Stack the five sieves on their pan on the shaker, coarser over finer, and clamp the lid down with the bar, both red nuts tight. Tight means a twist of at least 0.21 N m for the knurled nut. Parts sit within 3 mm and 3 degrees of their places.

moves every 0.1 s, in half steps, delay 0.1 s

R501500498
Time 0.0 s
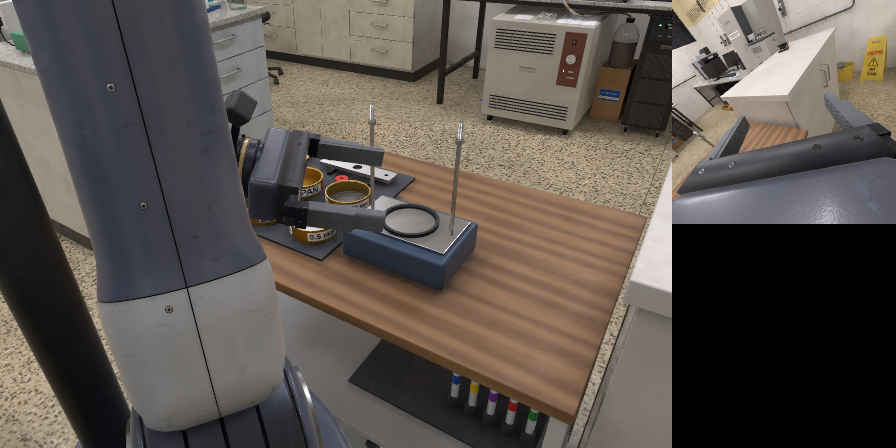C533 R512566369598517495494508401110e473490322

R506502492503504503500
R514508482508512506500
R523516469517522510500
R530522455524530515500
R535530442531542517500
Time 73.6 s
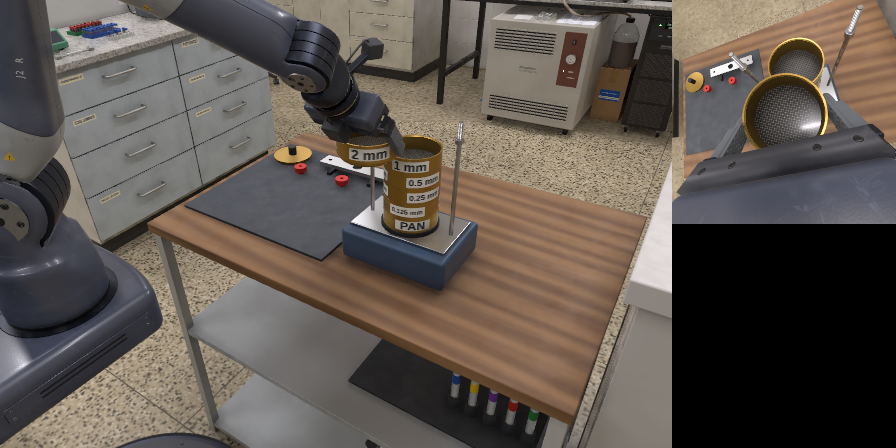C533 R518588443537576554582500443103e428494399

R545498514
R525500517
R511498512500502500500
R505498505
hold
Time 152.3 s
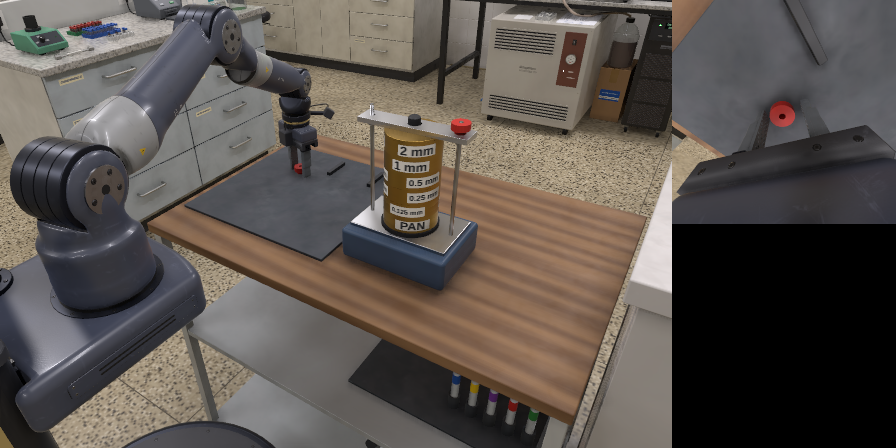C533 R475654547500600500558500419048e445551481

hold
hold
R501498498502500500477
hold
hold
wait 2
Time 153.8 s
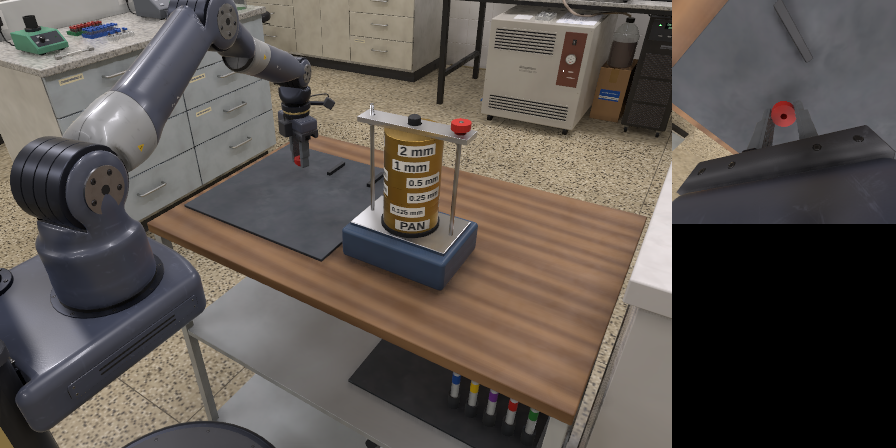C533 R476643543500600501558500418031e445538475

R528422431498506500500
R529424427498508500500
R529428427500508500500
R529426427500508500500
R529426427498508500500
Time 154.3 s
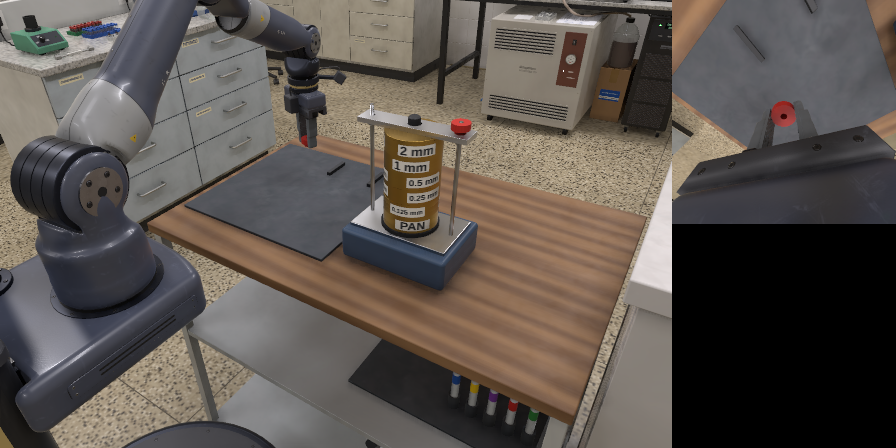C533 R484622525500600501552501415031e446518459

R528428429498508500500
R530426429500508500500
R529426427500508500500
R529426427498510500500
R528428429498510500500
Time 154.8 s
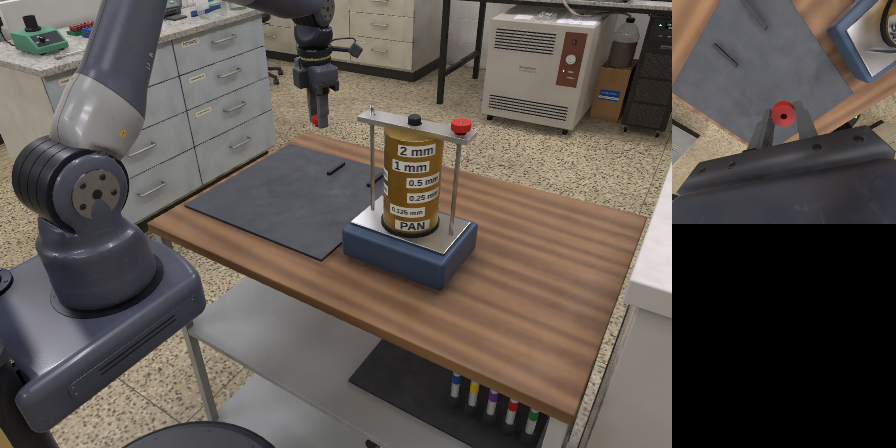C533 R492602505500600501545501411031e444505443

R530426429500510500500
R529426427500512500500
R529428427498512500500
R531434426498512500500
R531444424500514500500
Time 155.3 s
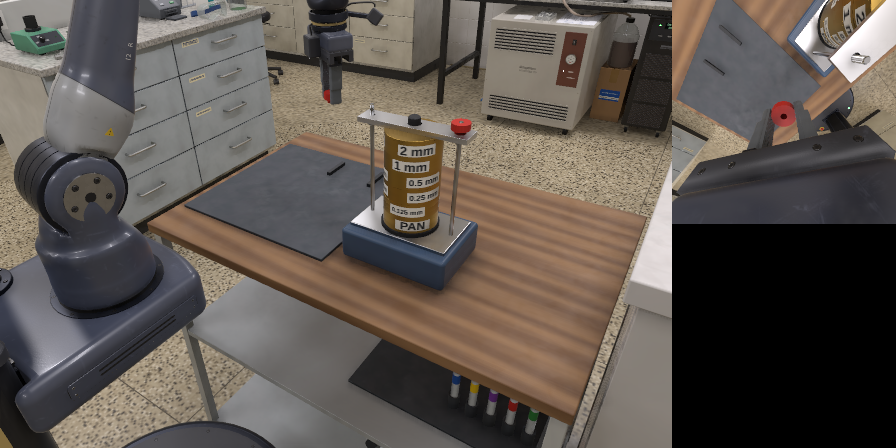C533 R500582485500600500535500406031e440497429

R529472427500514500500
R525500436500512498500
R520510456500508498500
R510508473498506500500
R505506486
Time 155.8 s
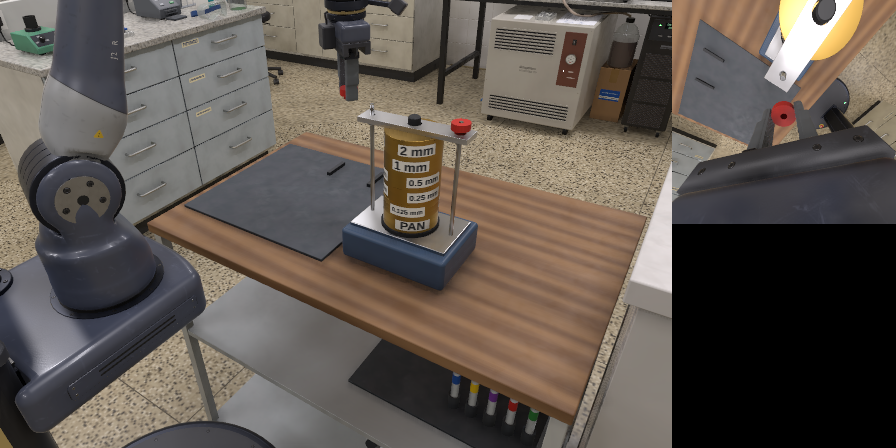C533 R507578469500600501525500403031e440495422

R504504491
hold
hold
hold
hold
hold
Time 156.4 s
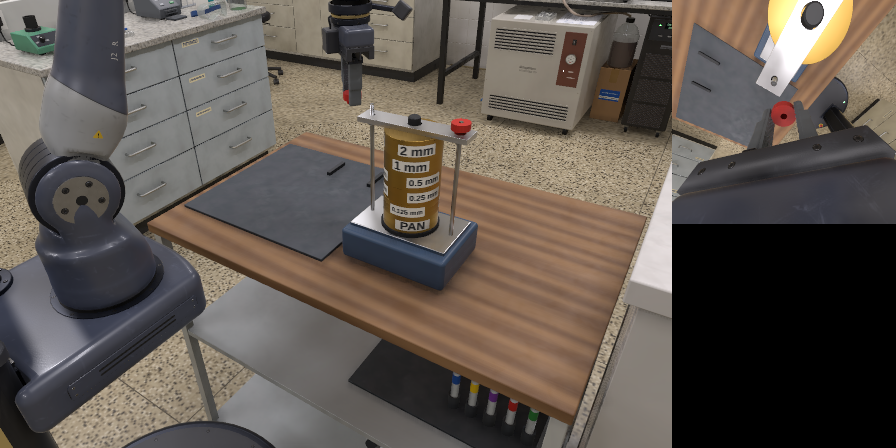C533 R508578467500600500524500403031e440495422

R498500500
R496500501
hold
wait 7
R519500503502498500500
R537500509502496500500
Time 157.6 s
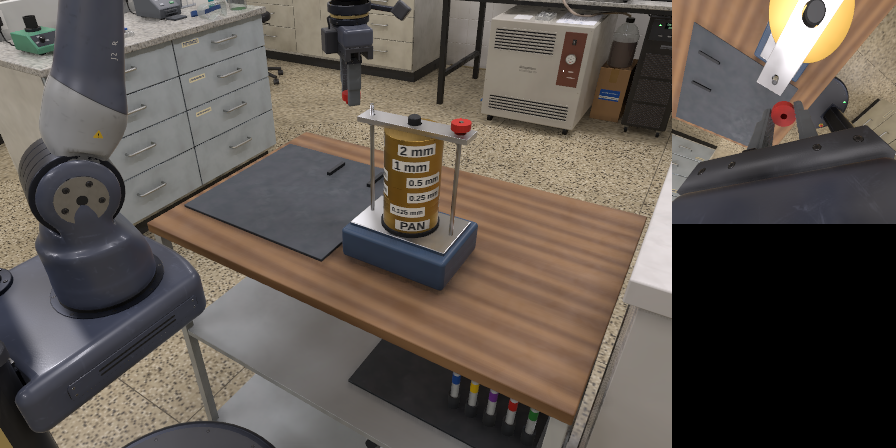C533 R509579468500600500525500403031e441496422

R540500511500496500500
R533502508
R520502505500498500500
R509502502
R501502498
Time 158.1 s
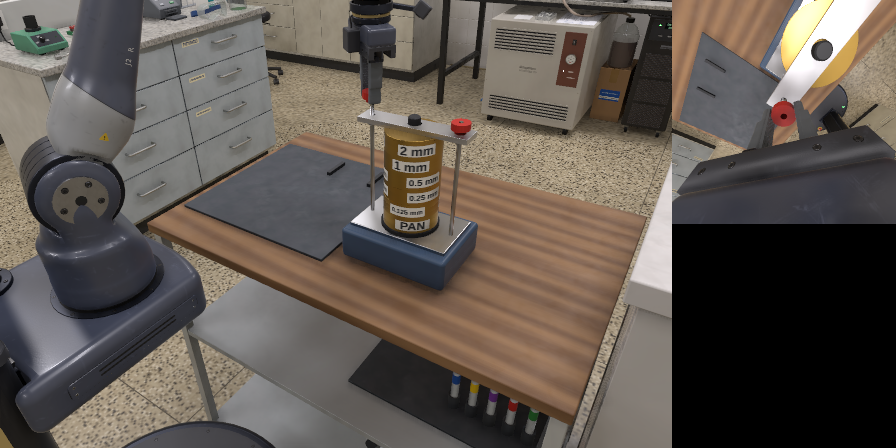C533 R516579470500600500527500404031e447499426

hold
hold
hold
R500502500
R500506500
R498508499
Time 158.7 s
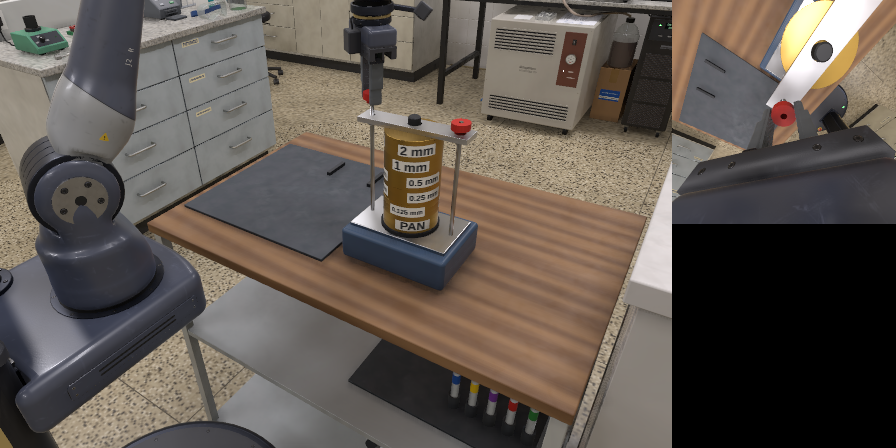C533 R517580470500600500527500404031e448499426

R498510499
R500510498
R500510498
R500510498
R500510500
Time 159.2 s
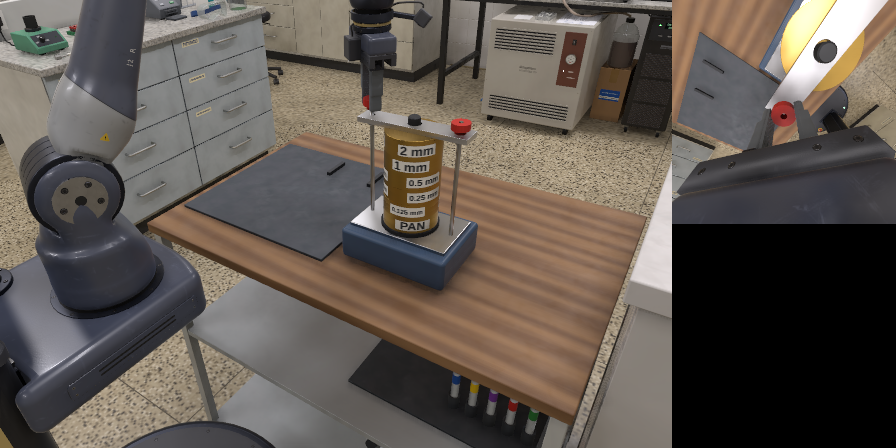C533 R517583470500600500527500404031e448499426

R500508500
R498508499
R500498498
hold
hold
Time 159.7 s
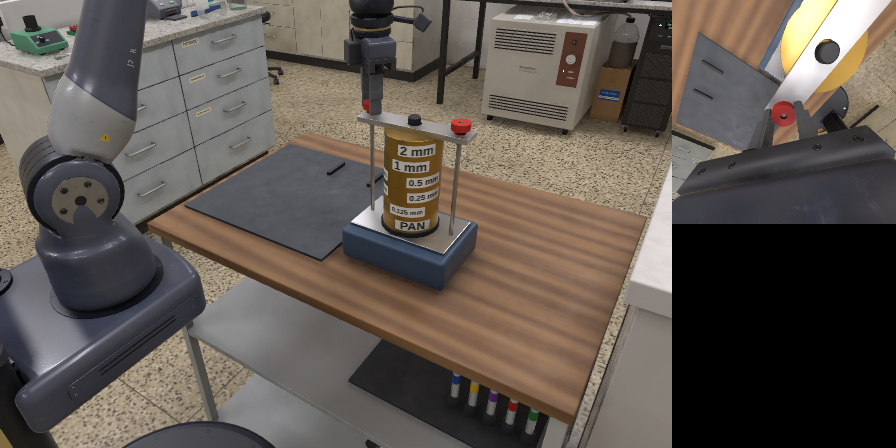C533 R517584470500600500527500404031e448500426

hold
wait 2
R500498500500548500500
R500498500500596500500
R500498500500614500500
R500498500498614500500
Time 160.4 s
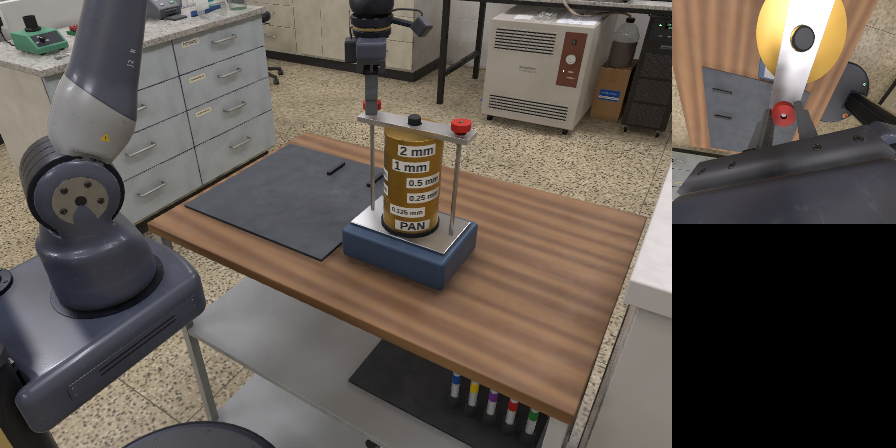C533 R517584470500600501470501405031e448500426

R500498500498614500500
R500498500498614500500
R500498498498614500500
R500498498498614500500
R500498498499614502500
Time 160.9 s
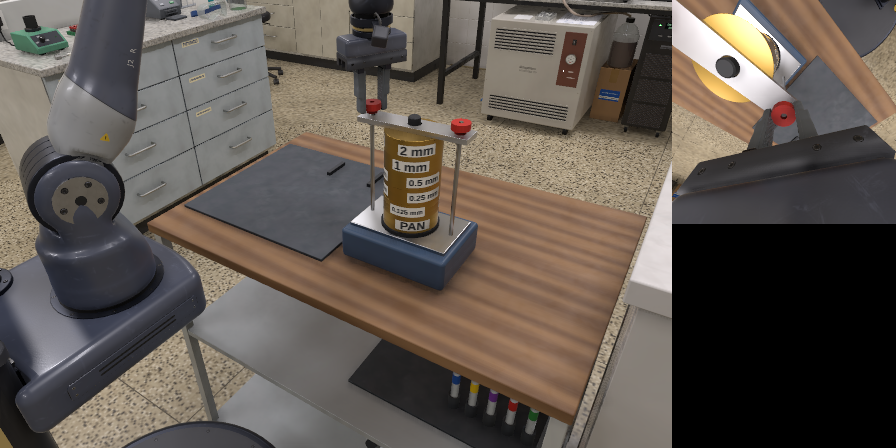C533 R517584471501600501402501482031e448499426

R500498498499614502500
R500498498499616502500
R500498498500614502500
R500498498500614500500
R500498498500616500500
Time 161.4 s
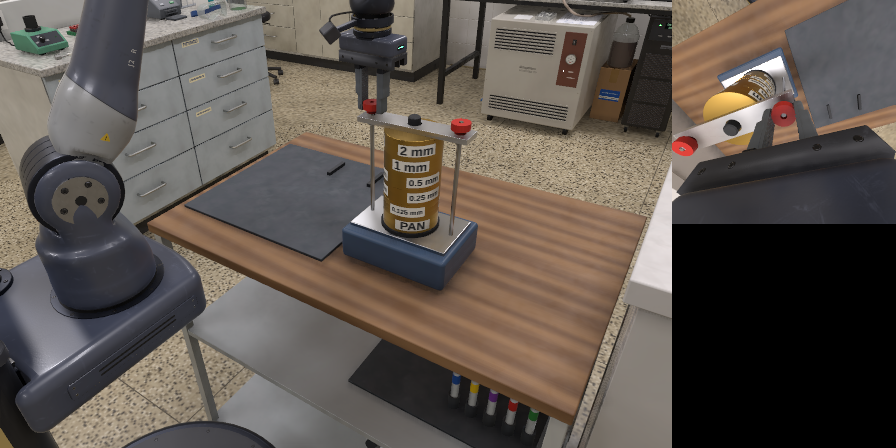C533 R517584470501600500439500579031e449500426

R500498498500616500500
R500498498498614500500
R500498498500614502500
R500498498500616500500
R500498498498612500500
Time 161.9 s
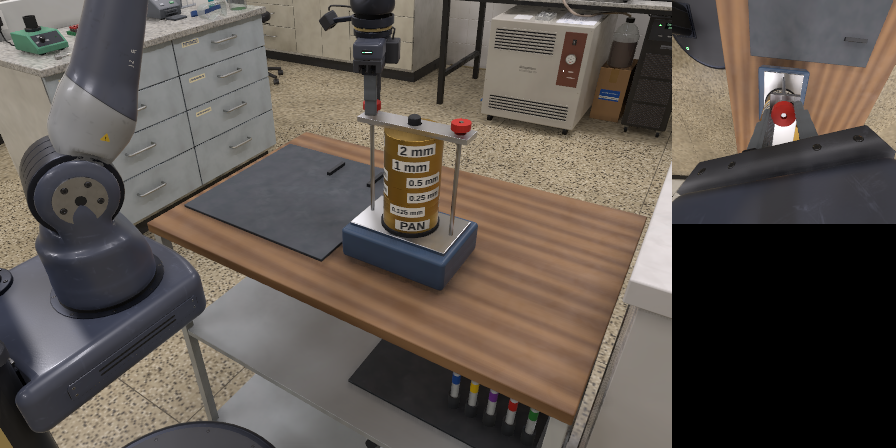C533 R517584470500600500543499590031e448500426

R500500498498614500500
R498500499498614500500
R498500499498616500500
R498498499499614502500
R498498499499614502500
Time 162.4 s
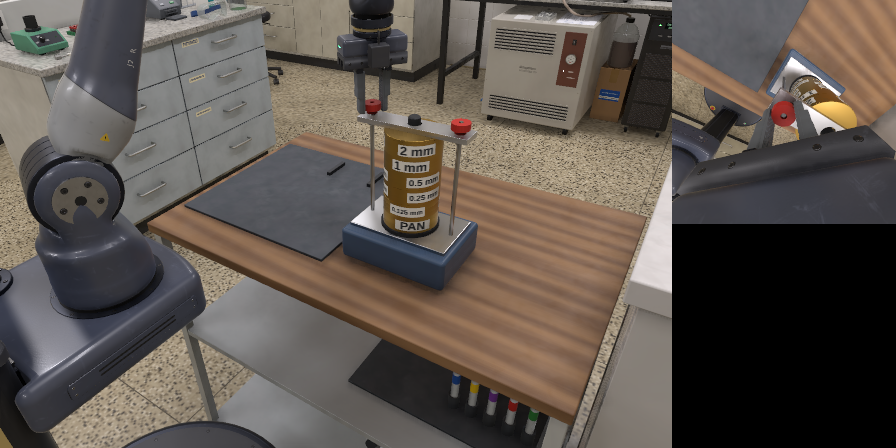C533 R517584470500600500600500504031e448500426

R498498499500614500500
R498500499500606500510
R498500499500564500509
R500498498500522500500
hold
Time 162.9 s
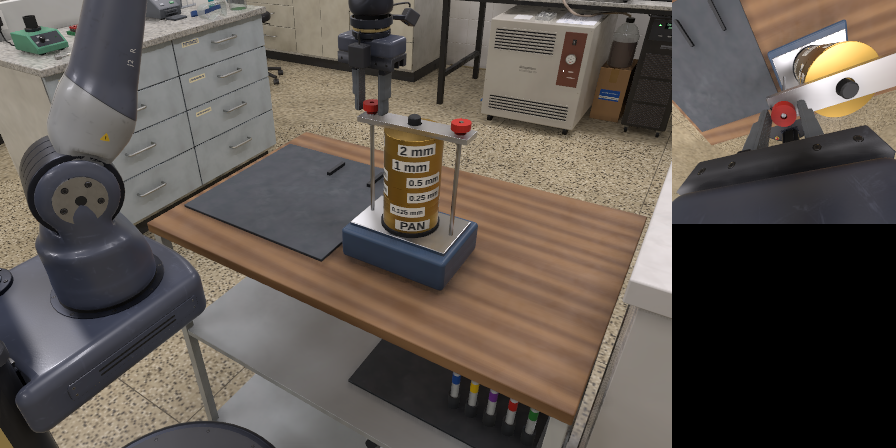C533 R517584470501600500577500436039e448499426

R500500498500492500500
R500500498500452500500
R500498498500408500500
R500498500500390500500
R500500500502388500500
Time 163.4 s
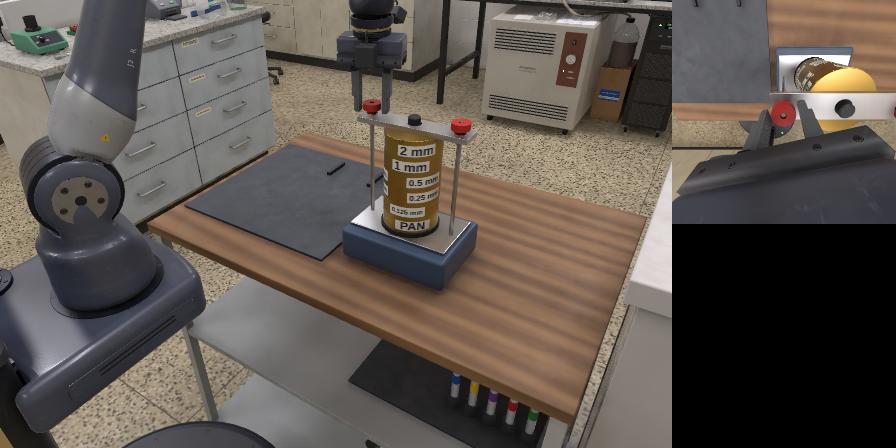C533 R517584470500600500599500489040e448500426

R500500498502386500500
R500498498500384500500
R500498500500384500500
R500500500500386500500
R500500498500388500500
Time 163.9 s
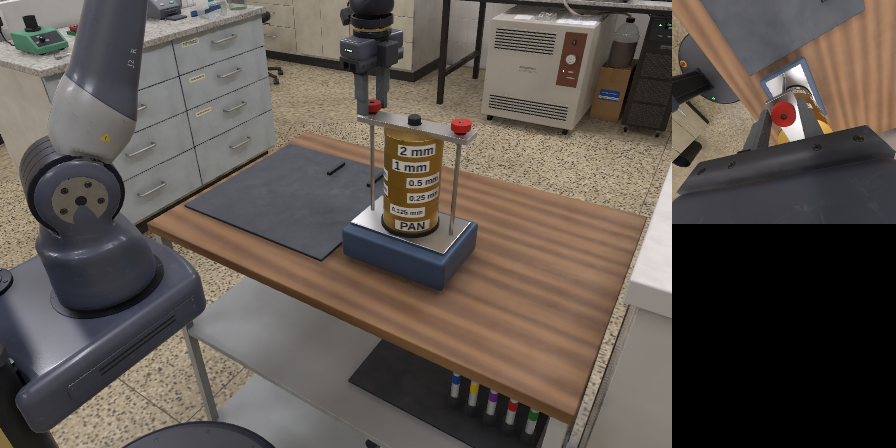C533 R517585470501600500556500583040e448500426

R500498498500386502500
R500498498502384501500
R500498500502386500500
R500498500502386500500
R498500500500388500500
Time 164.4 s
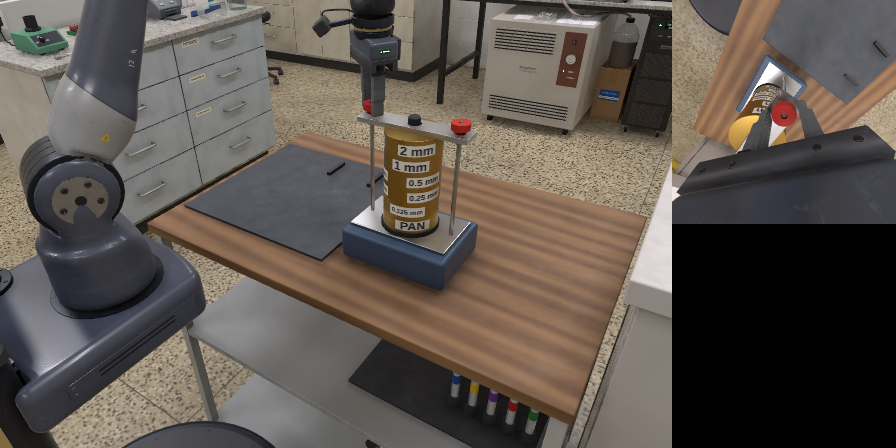C533 R517584470500600500452500588040e449500426

R498500499500386500500
R498498499502386500500
R500498498502384500500
R500500498502386500500
R500500498500388500500
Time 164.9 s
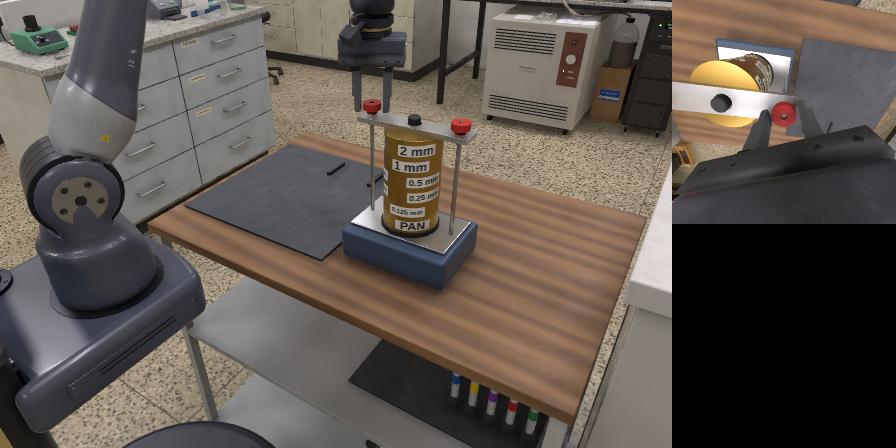C533 R517585470500600501400500498040e449500426

R500498498500386500500
R500498498502386500500
R500500498502386500500
R500500498502386500500
R498498499502384500500
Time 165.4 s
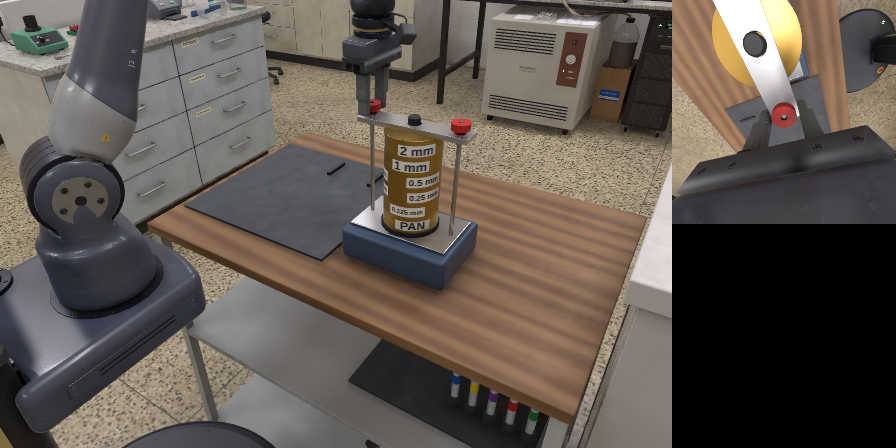C533 R517585470500600500456500410040e449500426

R500498498501386498500
R500498498501394498486
R498498499500436500500
R498500499500478500500
R500500498
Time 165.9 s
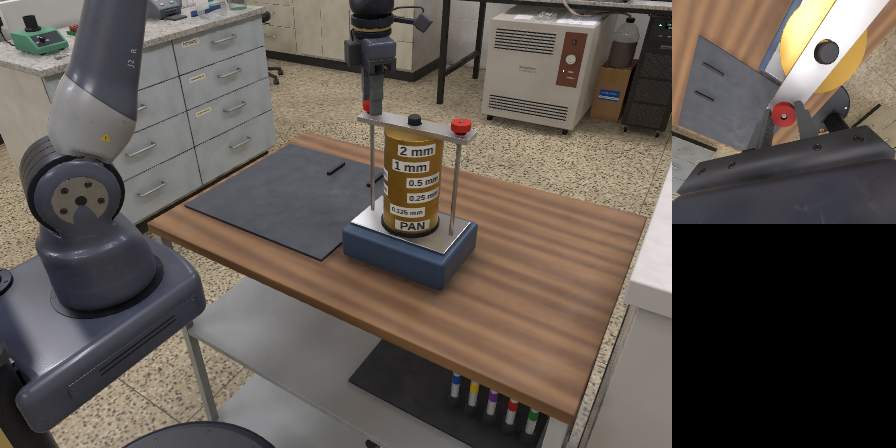C533 R517584470500600500527500404031e448500426

hold
hold
R500500498500548500500
R500500498498596500500
R500500498498614500500
R500500498500616500500
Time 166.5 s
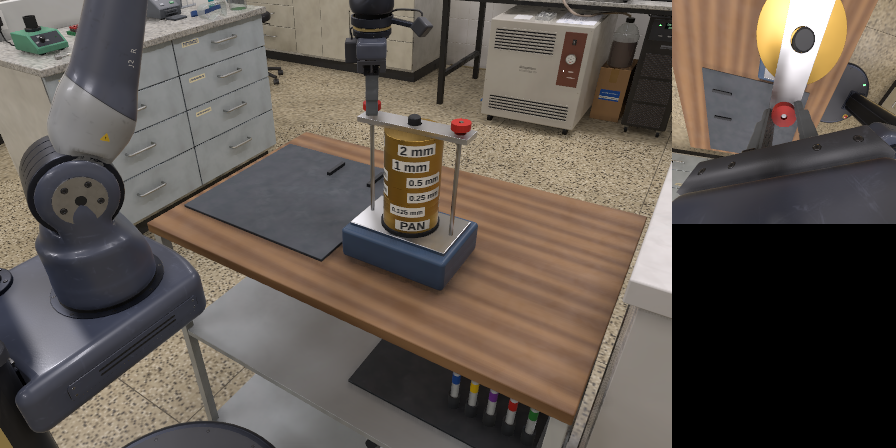C533 R517584470500600500470500404031e448500426

R500500498498616500500
R500500498498614500500
R500500498500614500500
R500500498500614500500
R500500498498614500500
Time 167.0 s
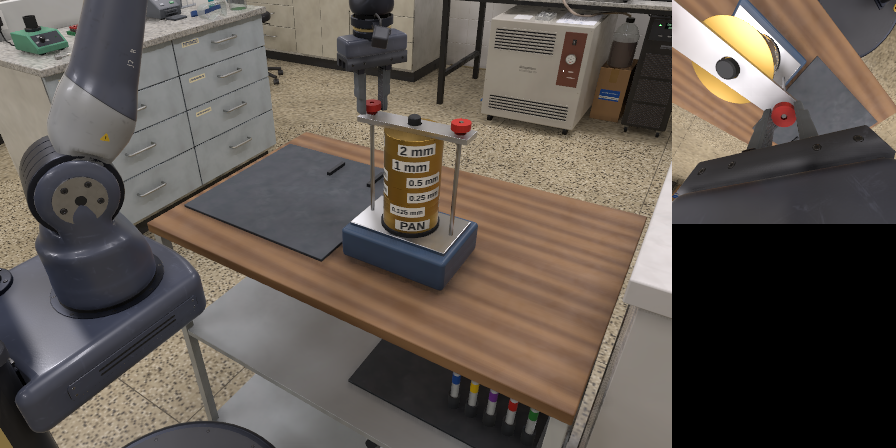C533 R517585470501600500402501482031e448500426

R500500498499616502500
R500500498500616502500
R500500498500614500500
R500500498498616500500
R500500498498614500500
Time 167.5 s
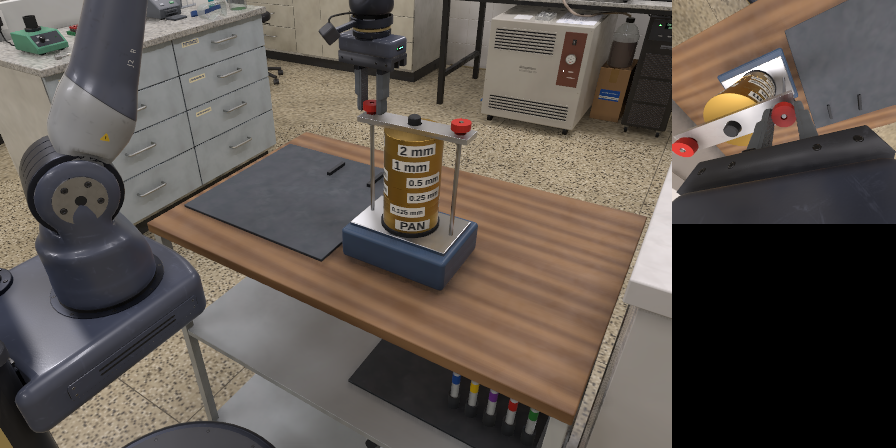C533 R517585470500600500440500580031e449500426

R500500498500614500500
R500500498500614500500
R500500498500614500500
R500500498500614500500
R500500498498614500500
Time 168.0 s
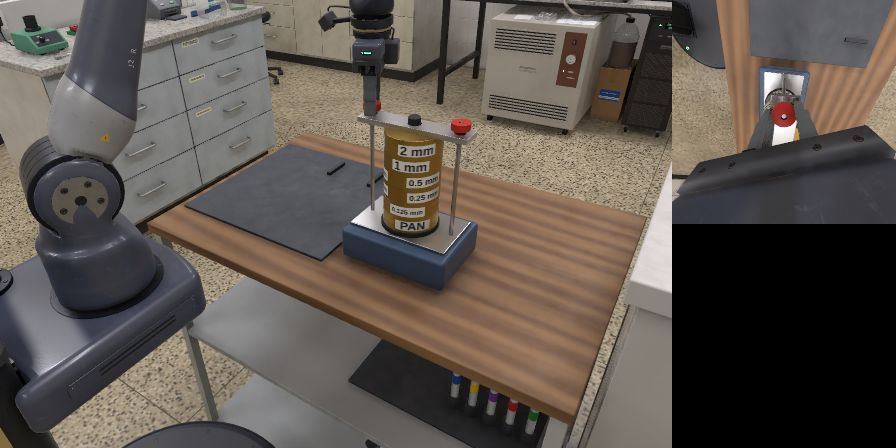C533 R517585470500600500543499590031e448500426

R500500498498614500500
R500500498498616500500
R500500498498612500500
R500500498498616500500
R500500498498614500500
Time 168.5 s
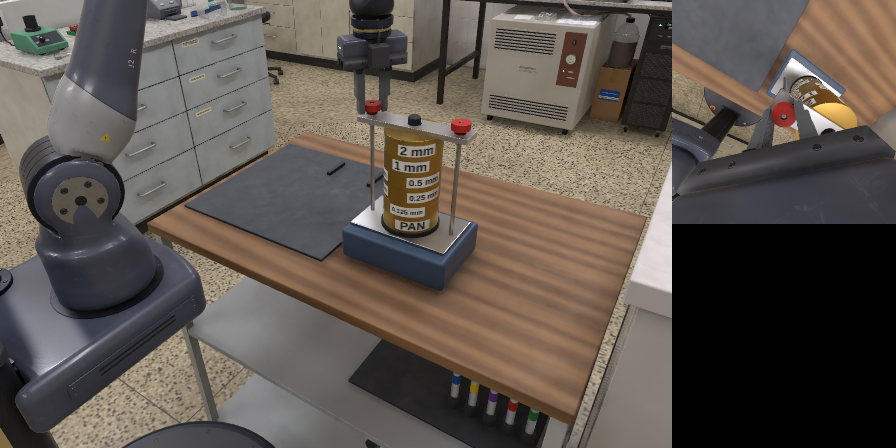C533 R517585470500600500600500503031e449500426

R500500498500614500500
R500500498500608500510
R500500498500566500508
R500498498500524500500
hold
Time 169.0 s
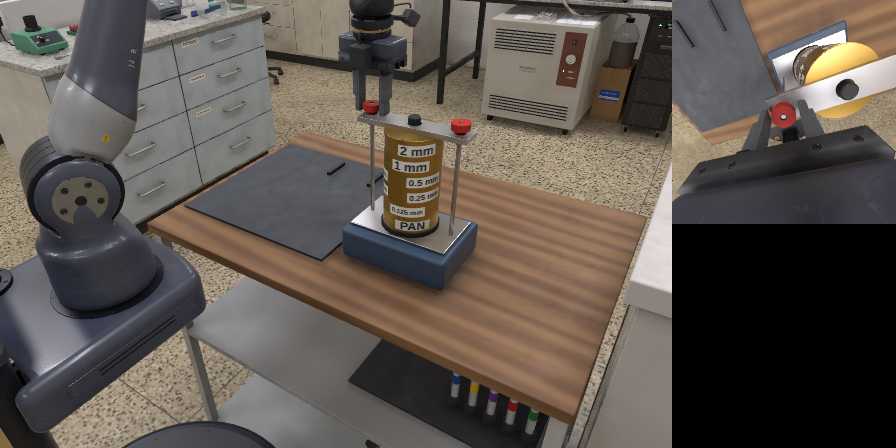C533 R517585470501600500577500436041e448500426

R500498500500492500500
R498500500500450500500
R498500499500406500500
R500498498500388500500
R500498498502388500500
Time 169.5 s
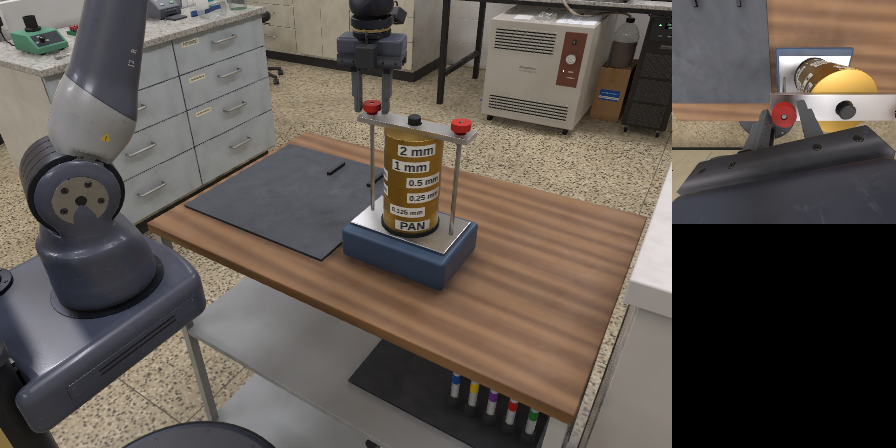C533 R517585470500600500599499489039e449500426

R500500498502388501500
R500498498500386500500
R500498498500386500500
R498500499502386500500
R500500498502386500500
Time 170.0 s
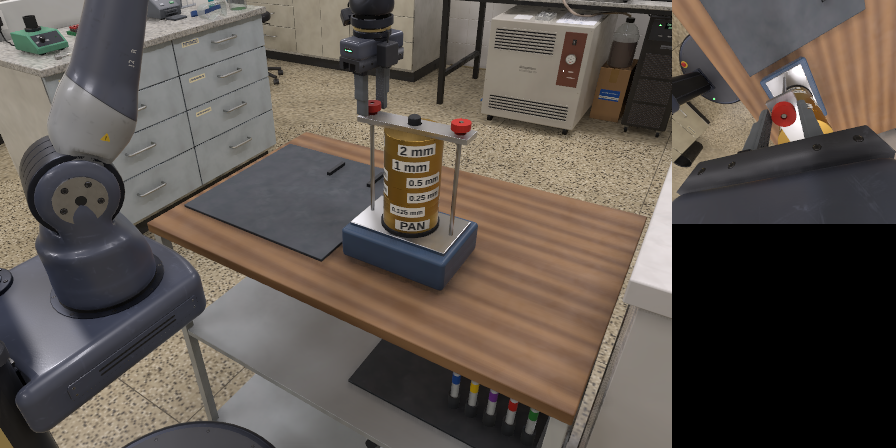C533 R517585470500600500556500583039e449500426

R500498498500386500500
R500498500500386500500
R498500500500386500500
R498500499502386500500
R500498498502388500500
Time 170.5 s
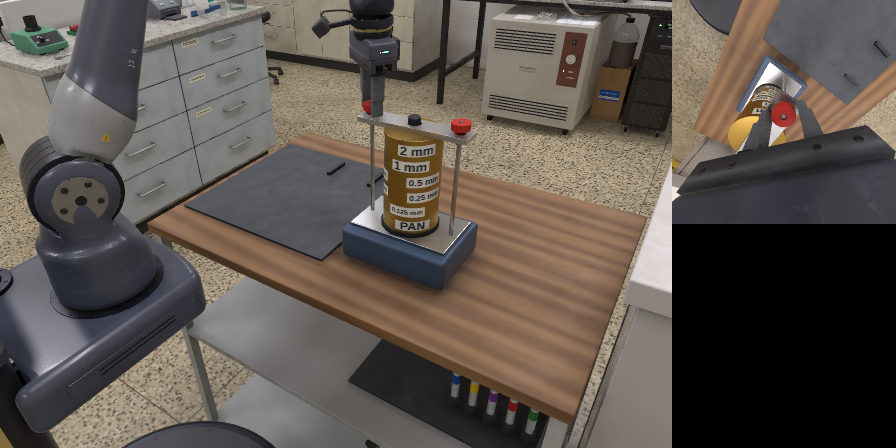C533 R517585470500600500453500588039e448500426

R500498498500384500500
R500500498500384500500
R500500498500386500500
R500498498502388500500
R500498500502386500500
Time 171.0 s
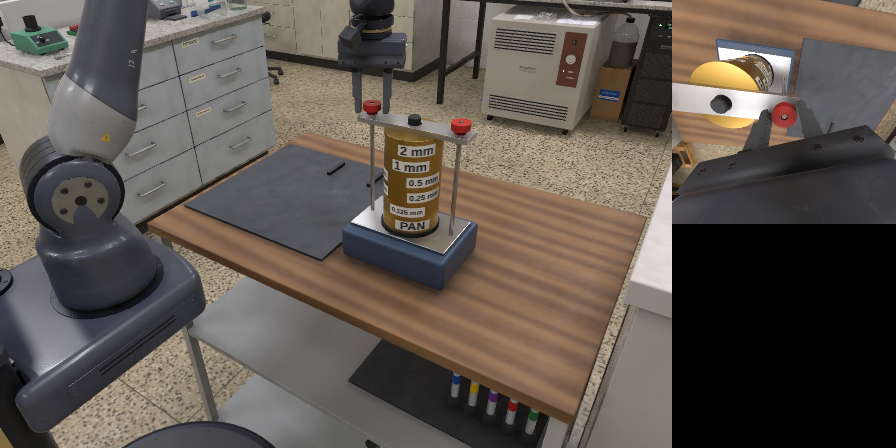C533 R517585470500600500400500499039e449500426

R500498498500384500500
R498500499500386500500
R498500499502388500500
R500498498502386500500
R500498498502384500500
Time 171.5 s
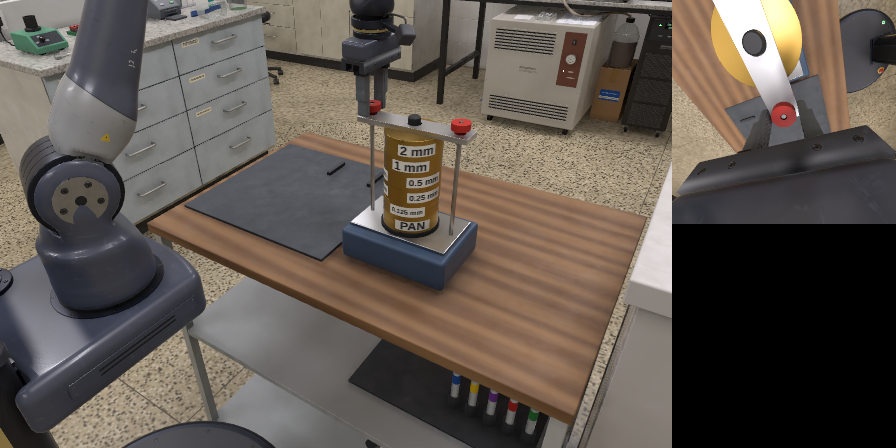C533 R517585470500600500455500411039e449500426

R500500498502384500500
R500500498500394500487
R500498498500436500500
R500498500500478500500
hold
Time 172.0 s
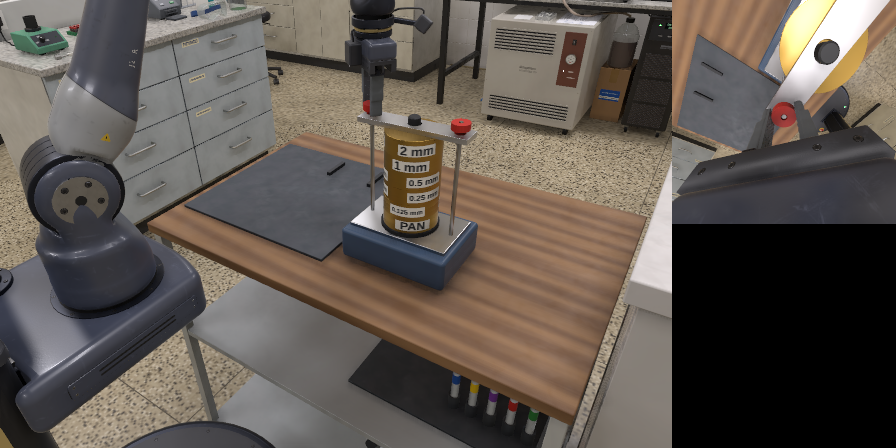C533 R517585470500600500527500404031e449500427

hold
R500498498502502500494
hold
hold
R500498498500548500500
R500498498500596500500
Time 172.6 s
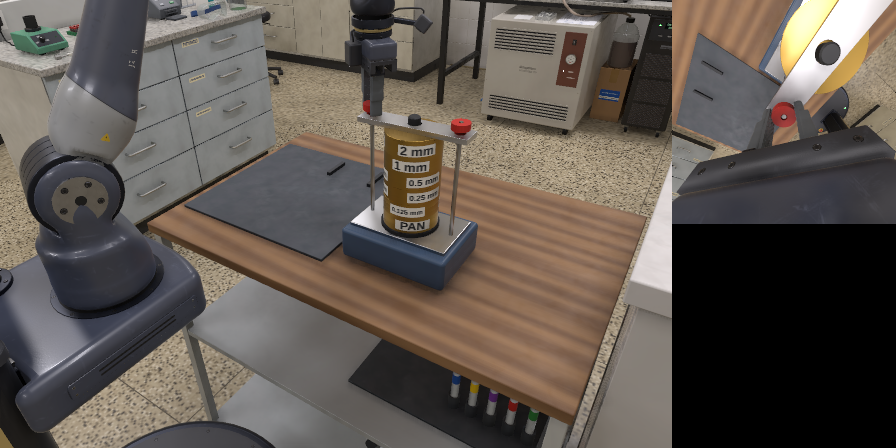C533 R517585470500600500522500403031e449500426

R500498498500614500500
R500498498498616500500
R500498498498614500500
R500498498498614500500
R500498498498614500500
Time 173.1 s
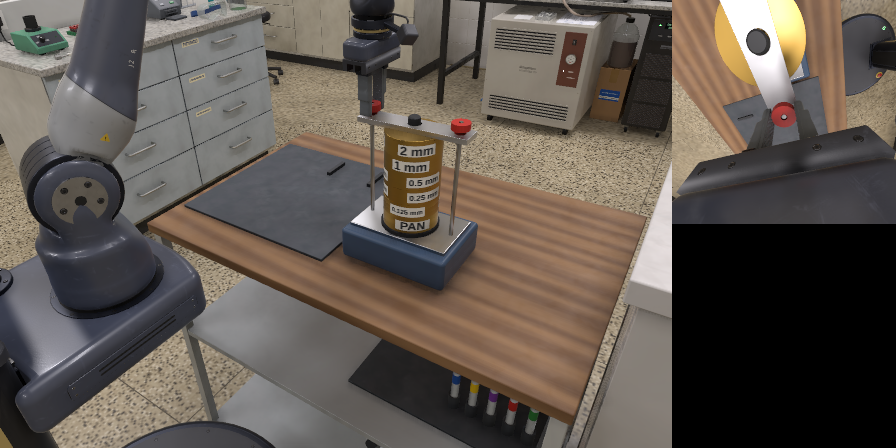C533 R517585470500600501425501434031e449500426

R500498498498614500500
R500498498498616500500
R500498498498616500500
R500498498499614502500
R500498498500614502500
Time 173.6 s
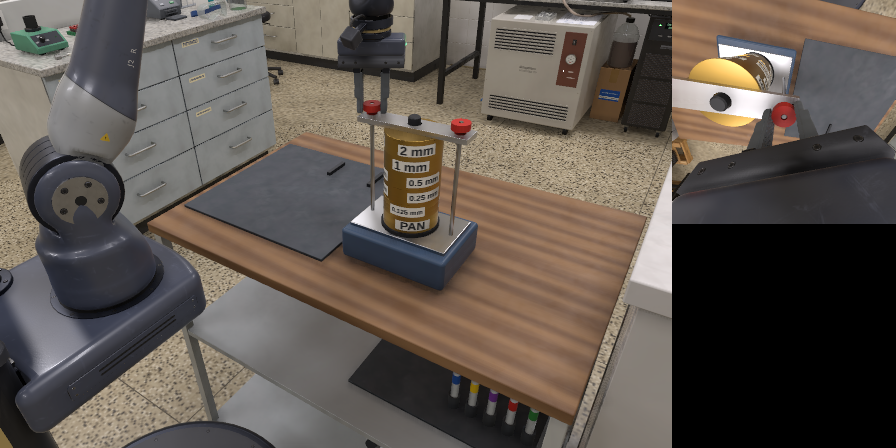C533 R517585470501600500407500536031e449500426

R500498498500616500500
R500498498500616500500
R500498498500614500500
R500498498498614500500
R500498498498616500500
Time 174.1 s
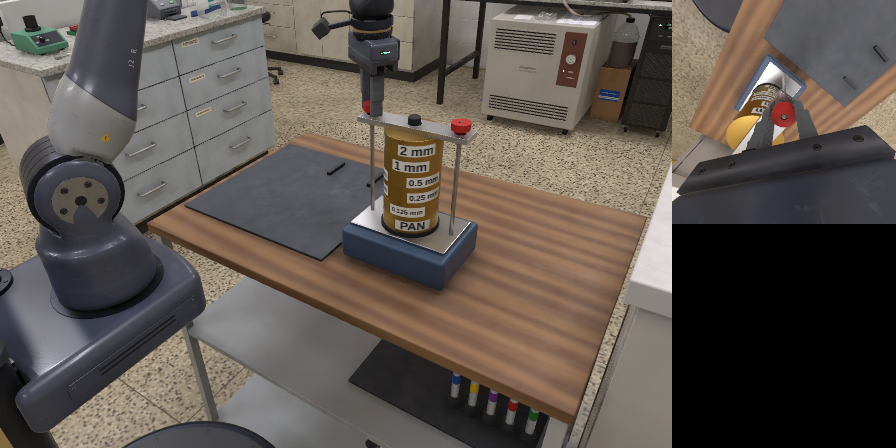C533 R517585470500600500490500599031e449500426

R500498498498614500500
R500498498498616500500
R500498498498614500500
R500500498498616500500
R500500498498614500500
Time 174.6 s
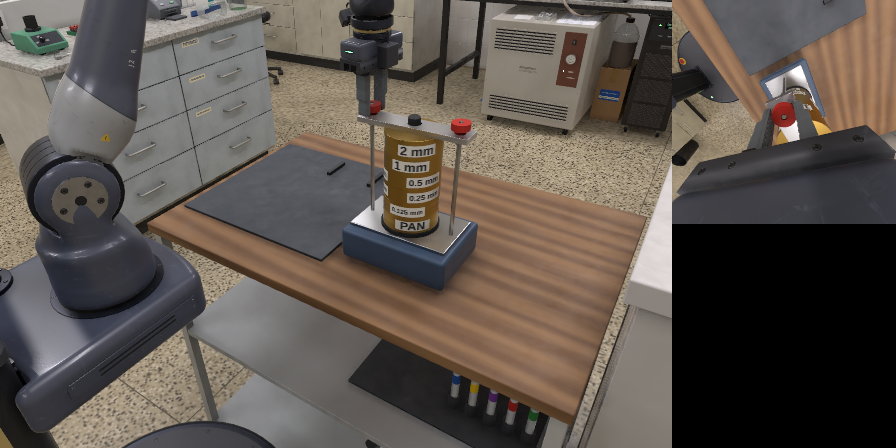C533 R517585470500600500584500554031e449500426

R500498498498612500500
R500498498498614500500
R500498498500614500500
R500498498500608500510
R500498498500566500508
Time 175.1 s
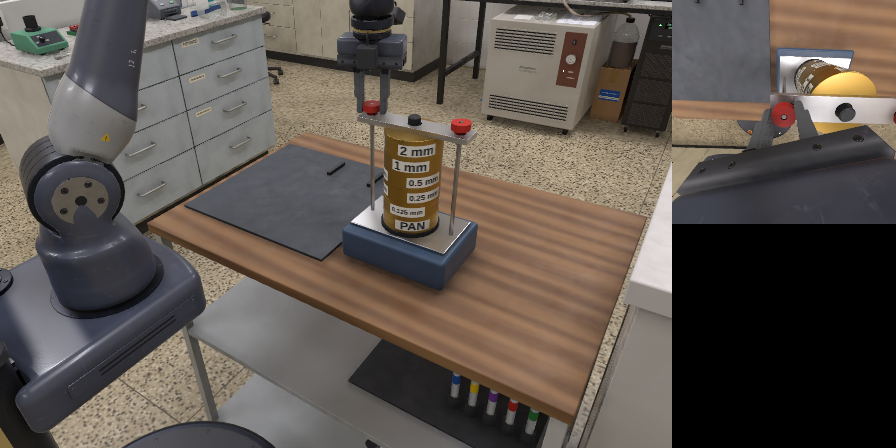C533 R517585470500600500588500452031e449500426

hold
hold
R498500499500492500500
R498500499500452500500
R500500498500408500500
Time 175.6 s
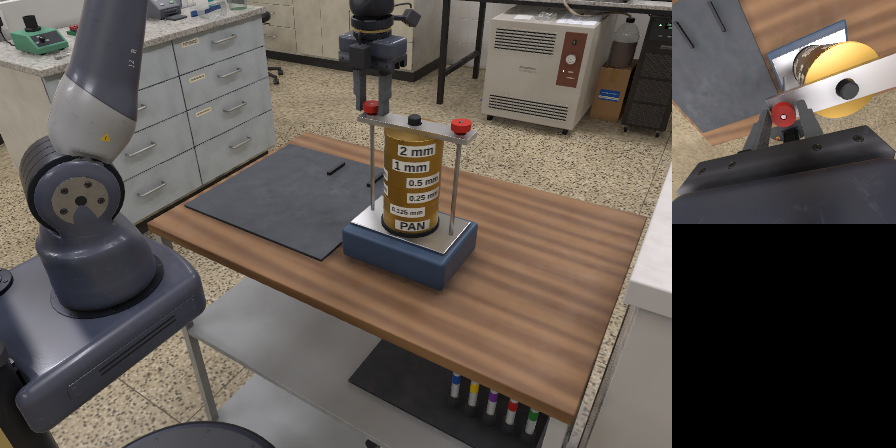C533 R517585470500600500581500441039e449500426

R500498498500388500500
R500498500502386500500
R500498500502386500500
R500500498500386500500
R500500498500384500500
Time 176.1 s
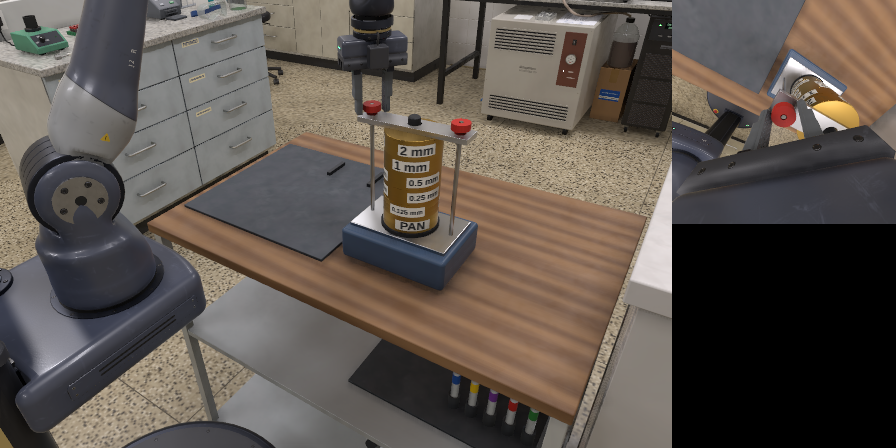C533 R517585470501600500591499541039e449500426

R498500499500386500500
R498498499500386500500
R500498498502386501500
R500498498502386501500
R500500498500386500500
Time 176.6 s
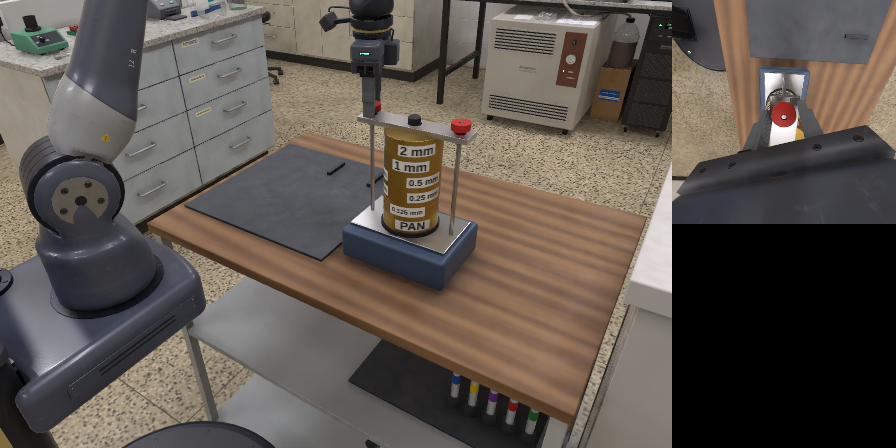C533 R517585470500600501506499600039e449500426

R500500498500384498500
R500498500502386500500
R498498499502386500500
R500500498500386500500
R500498498500386500500
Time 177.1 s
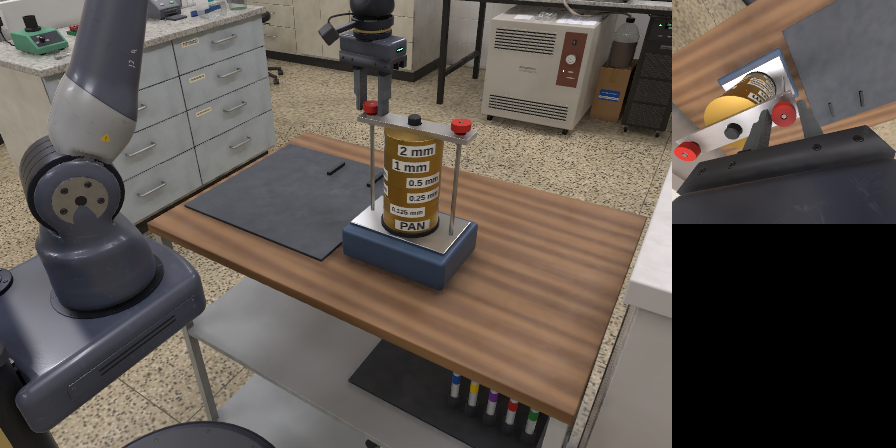C533 R517585470500600500414500550039e449500426

R500498498500386500500
R500498498502386500500
R498500500502388500500
R498500499502386500500
R500498498500386500500
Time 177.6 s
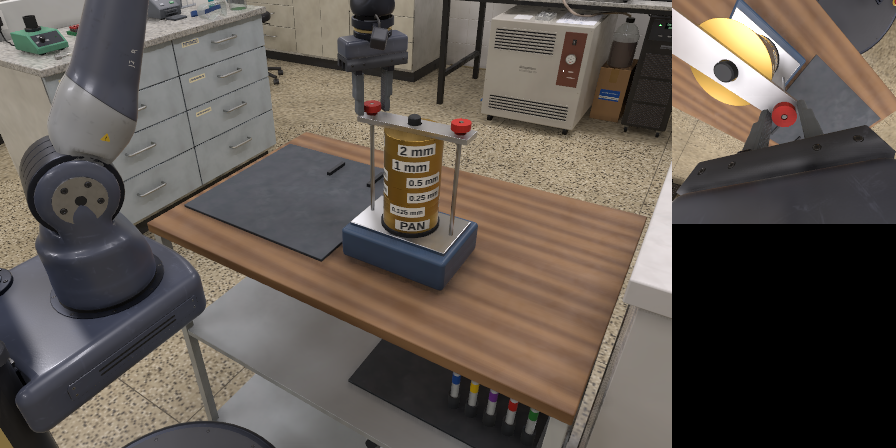C533 R517585470500600500415500447039e449500426

R500498498500386500500
R500500500502386500500
R500500498502386500500
R500498498502392500487
R500498498500432500500
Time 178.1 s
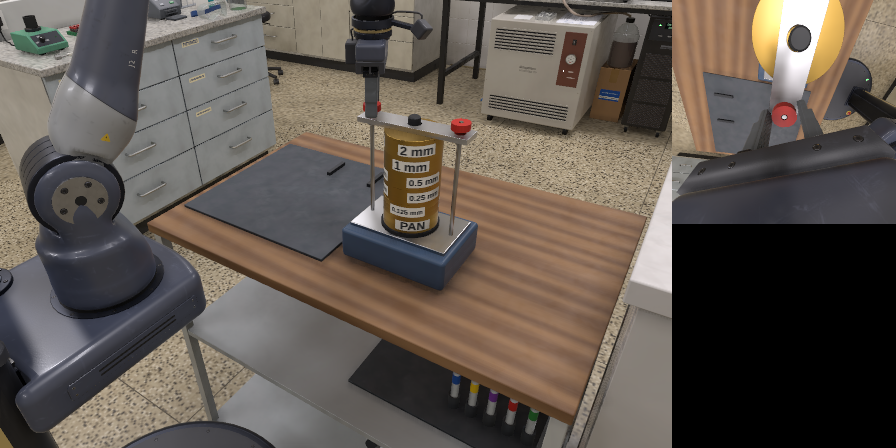C533 R517585470500600500507500400037e449500426

hold
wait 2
R500500498500500500495
hold
hold
R500500498500548500500
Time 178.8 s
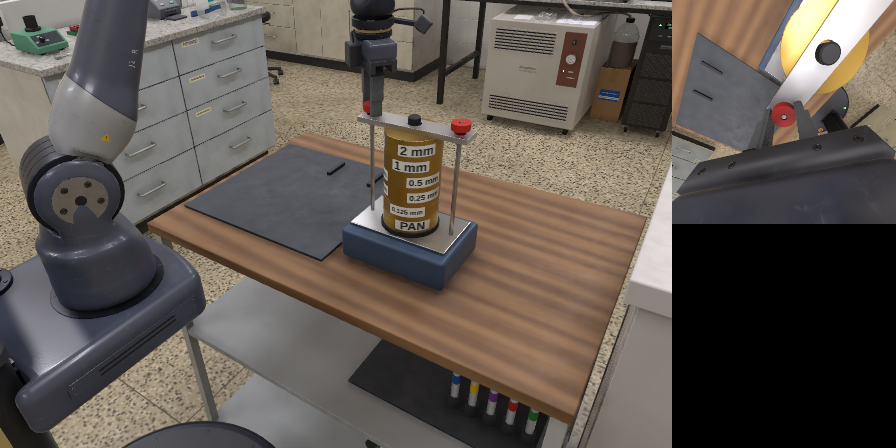C533 R517585470500600500527500404031e449500427

R500500498500596498500
R500500498500612498500
R500500498498614500500
R500500498498614500500
R500500498498612500500
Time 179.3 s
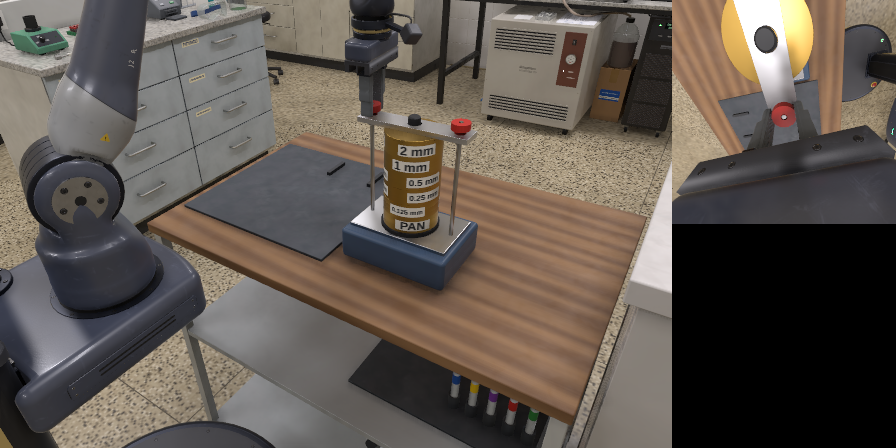C533 R517585470500600501432501426031e449500426

R500500498498614500500
R500500498498614500500
R500500498498616500500
R500500498499612502500
R500500498499614502500
